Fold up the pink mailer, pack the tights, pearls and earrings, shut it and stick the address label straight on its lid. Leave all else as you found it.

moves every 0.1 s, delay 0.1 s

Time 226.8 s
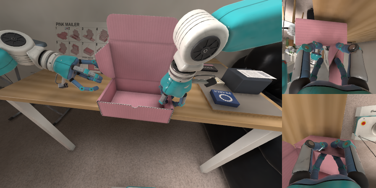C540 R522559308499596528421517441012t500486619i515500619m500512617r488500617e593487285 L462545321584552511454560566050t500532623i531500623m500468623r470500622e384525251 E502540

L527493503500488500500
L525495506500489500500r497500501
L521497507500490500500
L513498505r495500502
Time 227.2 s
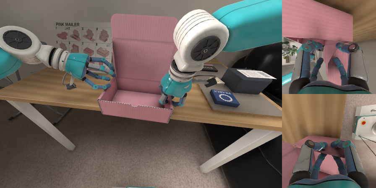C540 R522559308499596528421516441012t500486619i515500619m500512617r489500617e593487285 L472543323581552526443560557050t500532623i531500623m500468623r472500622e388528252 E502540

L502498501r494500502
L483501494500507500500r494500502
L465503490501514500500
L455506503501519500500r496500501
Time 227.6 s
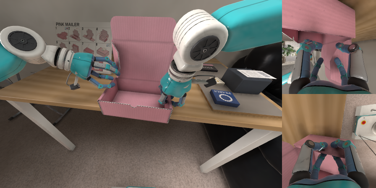C540 R522559308499596528420516442012t500486619i515500619m500512617r489500617e592487285 L469543322582552523445560559050t500532623i531500623m500468623r468500624e384525250 E502540

L454506515500519500500
L459493505498508505500r501500500
L463481485497495511500r502500499
L466476471497488514500r503500499
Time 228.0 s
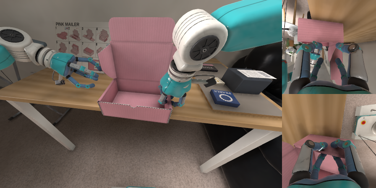C540 R522559307499596527421516441012t500486619i515500619m500512617r489500617e592487285 L451543323582557508453558566050t500532623i531500623m500468623r466500624e376517251 E502540

L469476467497487515500
L476478463497487514500
L483481462498488513500
L492488475499493508500
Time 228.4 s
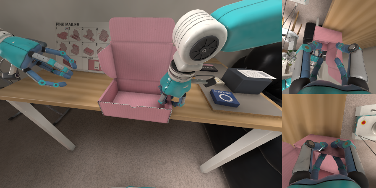C540 R522559308499596528421516441012t500486619i515500619m500512617r489500617e592487285 L438534309565573520430548553050t500532623i531500623m500468623r468500623e361505238 E502540

L498495491
hold
hold
R500503498
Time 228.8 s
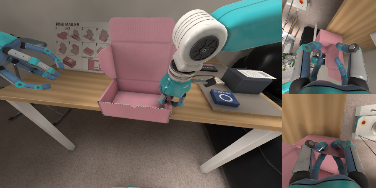C540 R522559308499596528421516441012t500486619i515500619m500512617r489500617e592487285 L437532304561576522426545550050t500532623i531500623m500468623r468500623e360503237 E502540

R500501498
R499500499
hold
hold
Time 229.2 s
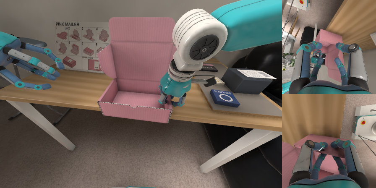C540 R522559308499596527421516441012t500486619i515500619m500512617r489500617e592487285 L437532304561576522426545550050t500532623i531500623m500468623r468500623e360503237 E502540

B504500499
B516500497
R500500501t500514491i476500484m500481487r520500487 B530500493
Ri475500482m500479485r521500485 L500501504499499500500 B543499488
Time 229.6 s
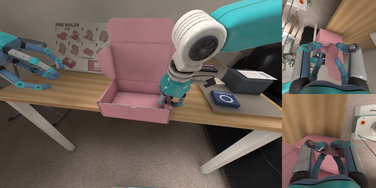C540 R522559308499596527421516441012t500486619i515500619m500512618r489500617e592487288 L437532304561576522426545550050t500532623i531500623m500468623r468500623e360503240 E502540

Ri476500484m500481487r520500487 B550499485
Rt500515490i475500482m500479485r521500485 B551499486
Rt500516490i474500481m500478484r522500484 B546499490
B536498494
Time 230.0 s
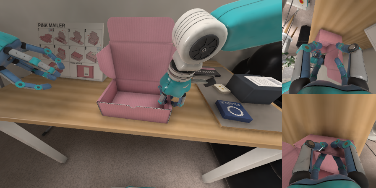C540 R521559307499596527421516441012t500486619i515500619m500512618r489500618e592487287 L437532304561576522425545549050t500532623i531500623m500468623r468500623e360503239 E502540

B521498499
hold
hold
hold
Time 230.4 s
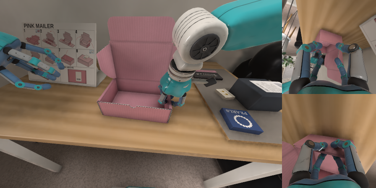C540 R522559307499596527421516441012t500486619i515500619m500512618r489500618e592487285 L437532304561576522425545549050t500532623i531500623m500468623r468500623e360503237 E502540

hold
hold
hold
hold
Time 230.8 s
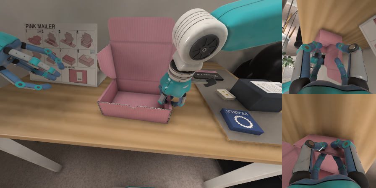C540 R522559307499596527421516441012t500486619i515500619m500512618r489500618e592487285 L437532304561576522425545549050t500532623i531500623m500468623r468500623e360503237 E502540

hold
R500499500r522500483 B500500500
Rt500513492i477500485m500481487r519500487
Rt500502498i491500495m500495497r505500497
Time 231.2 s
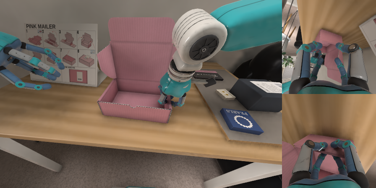C540 R522559307499596527421516441012t500486619i515500619m500512618r489500618e592487285 L437532304561576522425545549050t500532623i531500623m500468623r468500623e360503237 E502540

Rt500490503i508500503m500511504r489500504
Rt500487504i513500504m500516505r484500505
Rt500486505i515500505m500518506r481500506
Rt500493502i510500502m500510503r489500503
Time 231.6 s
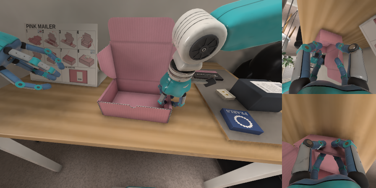C540 R522559308499596527421516441033t500476622i522500622m500522622r479500622e592487285 L437532304561576522425545549050t500532623i531500623m500468623r468500623e360503237 E502540

Ri503500501m500503501r496500501
Rt500501500
R500490497t500501500i499500500r501500500
R499476493t500500499i500500499m500501500r500500499
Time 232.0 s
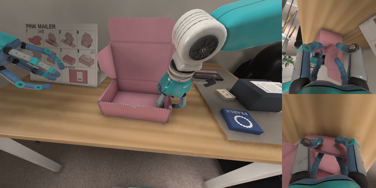C540 R522559307499596527421516441043t500472623i528500624m500528623r471500623e592486285 L437532304561576522425545549050t500532623i531500623m500468623r468500623e360503237 E502540

R499465491t500491500i509500500m500509500r492500500
R499463490t500482500i518500500m500517500r483500500
R507468491t500476500i524500500m500524500r476500500
R517473492t500474500i527500500m500527500r473500500
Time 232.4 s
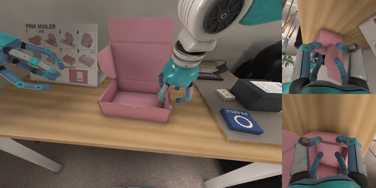C540 R522545304499596528421516441066t500460623i539500624m500539624r462500624e595478286 L437532304561576522425545549050t500532623i531500623m500468623r468500623e360503237 E502540

R527481494t500478499i525500499m500525499r475500499
R533487495t500486500i517500499r483500499
R535492497499509503500t500492500
R535494499497523506500t500497500
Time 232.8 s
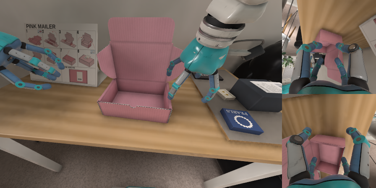C540 R534538302499596528420516442118t500434623i566500623m500566623r434500623e608474280 L437532304561576522425545549050t500532623i531500623m500468623r468500623e360503237 E502540

R534495505496532508500
R531496513496534508500
R529498520496535508500
R526499523496535507500
